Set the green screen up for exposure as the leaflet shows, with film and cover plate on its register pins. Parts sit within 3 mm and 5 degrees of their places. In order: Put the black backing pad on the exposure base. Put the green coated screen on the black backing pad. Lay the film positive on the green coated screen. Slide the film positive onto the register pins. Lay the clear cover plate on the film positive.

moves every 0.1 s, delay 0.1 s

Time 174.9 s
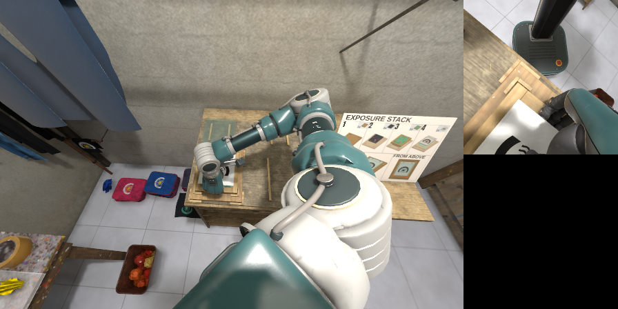C558 R490666321508583555500555417034t514523624i521572625m504572625r487572622l473574609e555583334 E459557

R499501493496502500500
R499500493
R499500493499500500500
R500499493
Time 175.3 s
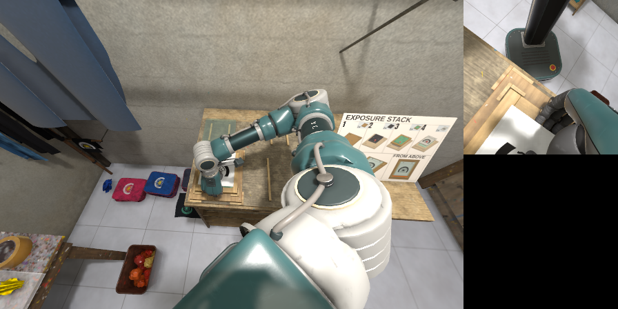C558 R489666319509585552499552415037t515521624i521573625m504573625r487574622l473576609e554584334 E459557

R500497494
R500495495
R500491496499500501500
R500488497
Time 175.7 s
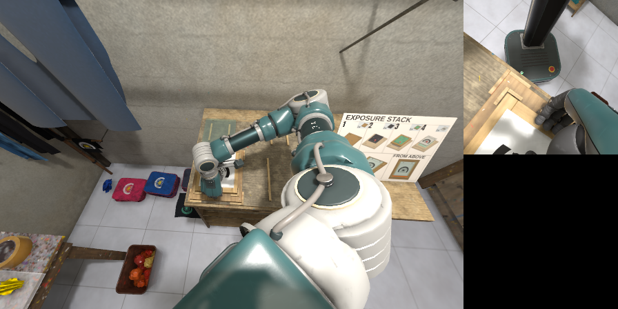C558 R489664317508586551498551414037t515521624i521573625m504573625r487574622l473576609e555583334 E459557

R500486499499500500500
R500484499498500500500
R500487499
R499492498
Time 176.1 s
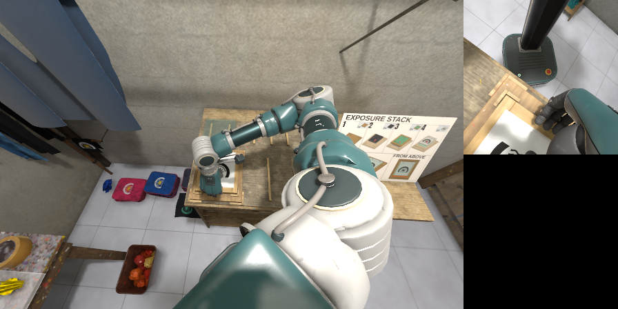C558 R489659317508587549498549413037t515521624i521573625m504573625r487574622l473576609e556581335 E459557

hold
hold
R500499499
hold
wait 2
